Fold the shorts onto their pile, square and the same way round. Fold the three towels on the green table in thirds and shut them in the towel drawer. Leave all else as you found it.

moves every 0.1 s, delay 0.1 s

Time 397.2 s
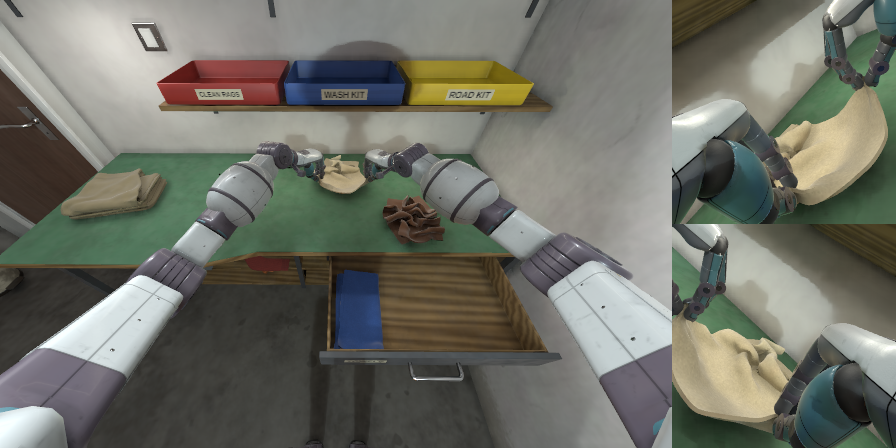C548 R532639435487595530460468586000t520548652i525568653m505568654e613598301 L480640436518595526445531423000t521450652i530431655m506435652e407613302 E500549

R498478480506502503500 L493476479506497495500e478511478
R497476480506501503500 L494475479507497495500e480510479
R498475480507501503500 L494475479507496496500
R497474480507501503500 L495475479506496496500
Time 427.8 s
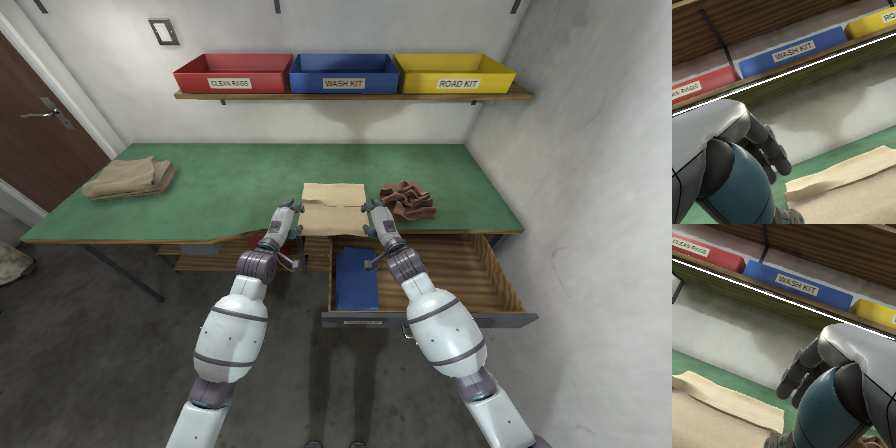C548 R526647382472565571500426567041t521527653i530589655m506589655e589654224 L466647383528564571500574433041t521473653i530411654m506411655e424659219 E500549

R499501498
hold
L500500500
Rt500499500i500501500m500501500 L500500499t500501500i500499500
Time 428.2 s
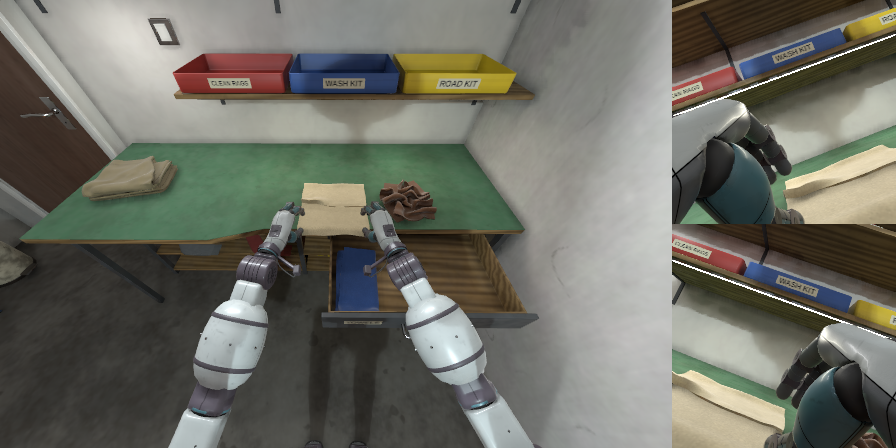C548 R525648381472565571500426567041t521527653i530589655m506589655e588655222 L466648381528564571501574433041t521473653i530411654m506411655e424659216 E500549

R500503496t500496500i500504500m500504500 L500503497t500504500i500496500m500497500
R500506492 L500508495
R499510489 L500512493500500501500m500497500
R498513488 L501515493
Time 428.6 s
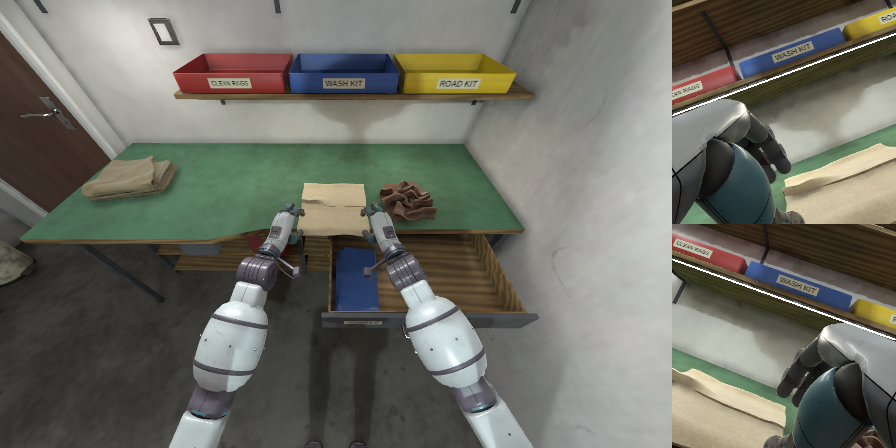C548 R525650379472565571500426567047t521525653i530592655m506592655e587655220 L466650380528564571500574433047t521475653i530408654m506409655e424659215 E500549

R499516490 L501517495
R499516495 L501518497
R499518499 L500519500
R499520501 L500520502
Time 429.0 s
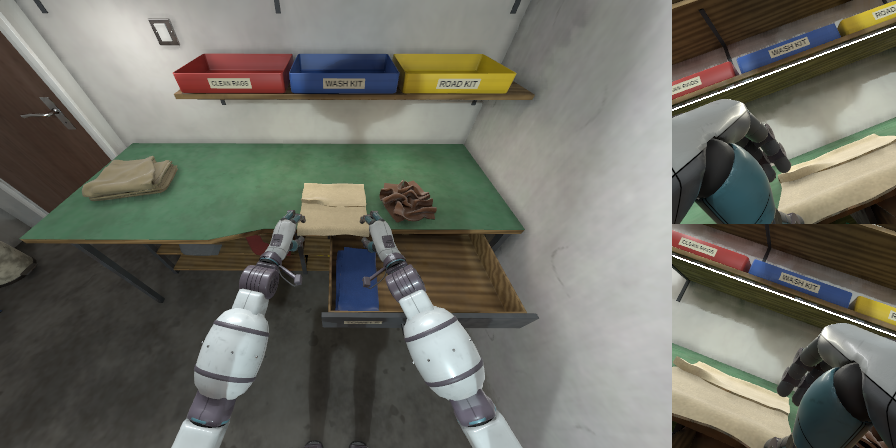C548 R525656375472565571500426567049t521524653i530593655m506593655e584656214 L467656378527565571500574433049t521476653i530407654m506407655e424659212 E500549

R500518503 L500518504
R499513505 L500514506
R500509511 L500510510
R500506516 L500506515
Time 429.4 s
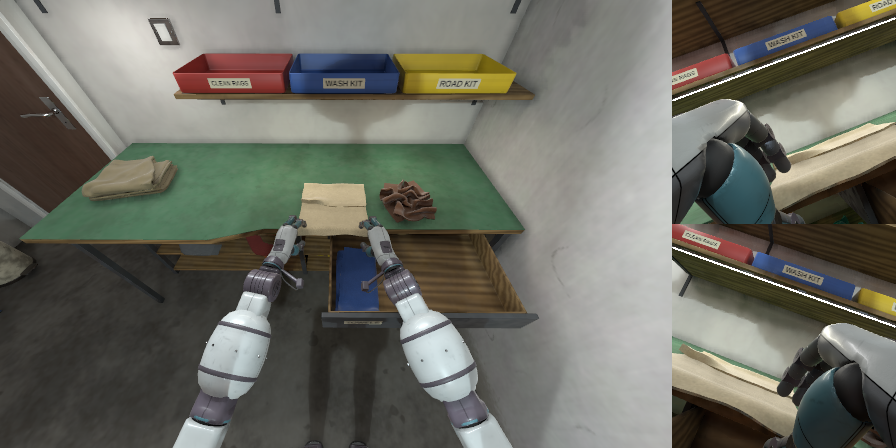C548 R524663376472565571500426567049t521523653i530593655m506593655e581657213 L467664379527565571500574433049t521476653i530407654m506407655e424659213 E500549

R500503517 L500502516
R500501515 L499501513
R500499511 L499500508
R500500507 L500500506
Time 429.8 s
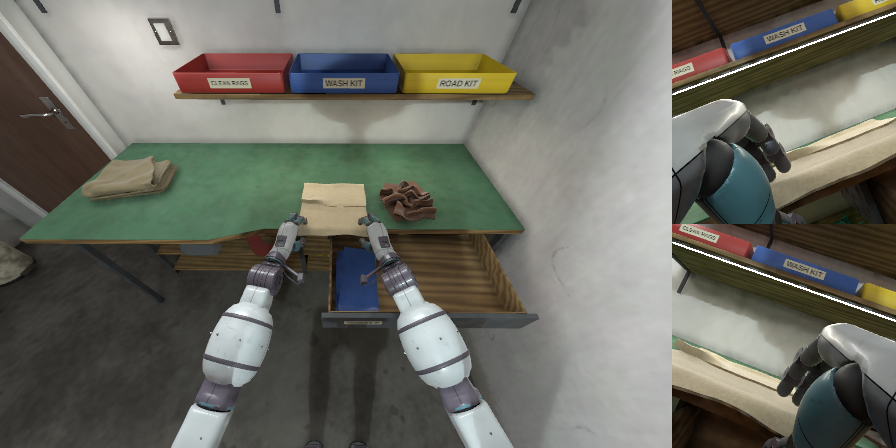C548 R524664383472565571500426567049t521523653i530593655m506593655e580657219 L467666385527565571500574433049t521476653i530407654m506407655e424659218 E500549

hold
hold
R500500500
hold
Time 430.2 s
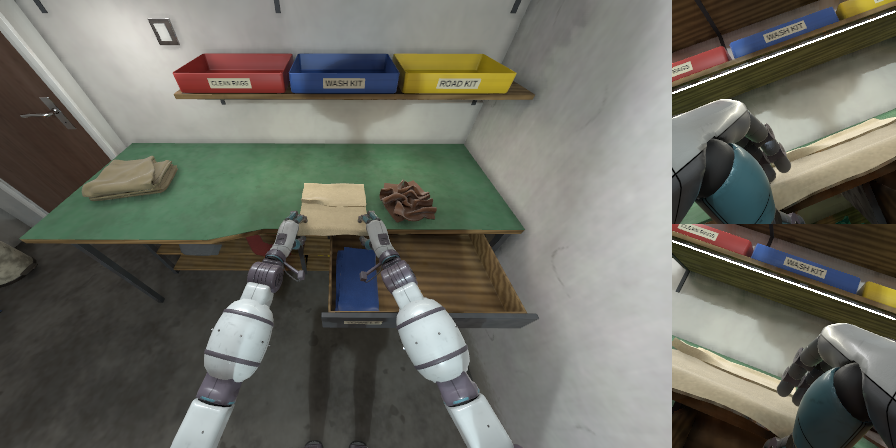C548 R524664385472565571500426567049t521523653i530593655m506593655e580657222 L467666387527565571500574433049t521476653i530407654m506407655e424659220 E500549

Rt500503500i500498500m500498500 L500499500t500497500i500501500m500502500
R500499499501501500500t500506500i500495500m500495500 L500499499501500500500t500494500i500505500m500505500
R500498498m500495500 L500498497t500494500m500505500
R500498498t500505500i500495500m500495500 L500498496t500495500i500505500m500505500
R500497498t500504500i500495500m500495500 L500497497t500495500i500505500m500505500
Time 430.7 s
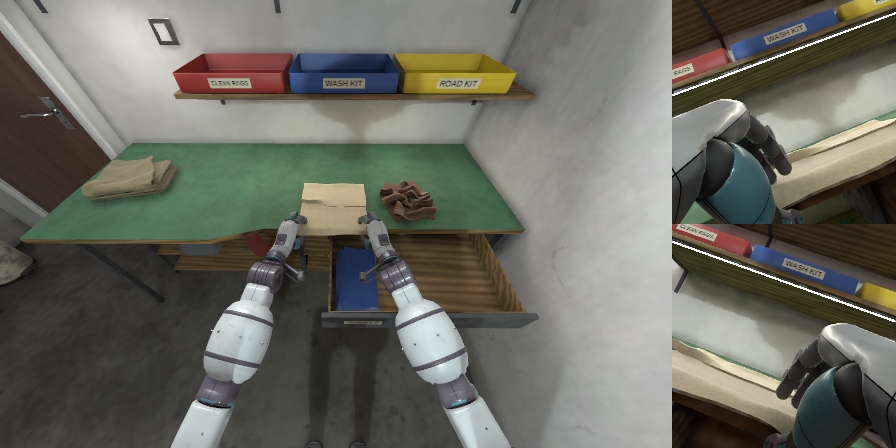C548 R525664384473564572500425567039t521529653i530588655m506588655e579657220 L467665386527564572500575433039t521471653i530412654m506412655e424659219 E500549

R500498498t500504500i500495500m500495500 L500499497t500496500m500505500
R500499497t500504500i500495500m500495500 L500499497t500496500i500505500m500505500
R500498497t500504500i500495500m500495500 L500498497t500495500i500505500m500505500
Rt500504500i500495500m500495500 L500498497i500505500m500506500
